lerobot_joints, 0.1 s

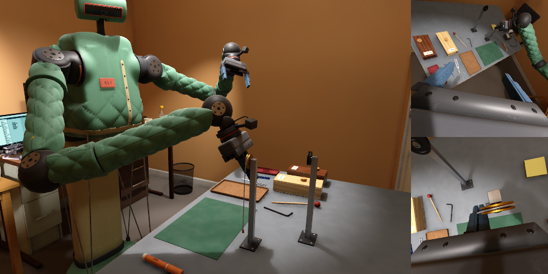R joints 53 26 -50 95 -140 84 39, 921 -75 189, 50 15 -85, 17 -98 -7, 1. L joints 14 69 10 137 -89 73 23, 578 349 435, 52 -53 -67, -50 -82 27, 110. Torso joints 742. Camera 1287 -720 467, -62 75 -22, 77 64 0
{"right_j1.pos": 53.1, "right_j2.pos": 26.1, "right_j3.pos": -49.8, "right_j4.pos": 94.9, "right_j5.pos": -140.3, "right_j6.pos": 83.9, "right_j7.pos": 39.3, "right_grip.pos": 1, "left_j1.pos": 13.7, "left_j2.pos": 69.5, "left_j3.pos": 9.7, "left_j4.pos": 136.9, "left_j5.pos": -89.1, "left_j6.pos": 73.1, "left_j7.pos": 23.4, "left_grip.pos": 100, "t1.pos": 742.3}

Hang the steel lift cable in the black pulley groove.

{"right_j1.pos": 53.0, "right_j2.pos": 26.1, "right_j3.pos": -49.3, "right_j4.pos": 94.9, "right_j5.pos": -139.9, "right_j6.pos": 83.6, "right_j7.pos": 39.4, "right_grip.pos": 3, "left_j1.pos": 13.7, "left_j2.pos": 69.5, "left_j3.pos": 9.7, "left_j4.pos": 136.9, "left_j5.pos": -89.1, "left_j6.pos": 73.1, "left_j7.pos": 23.4, "left_grip.pos": 100, "t1.pos": 742.3}
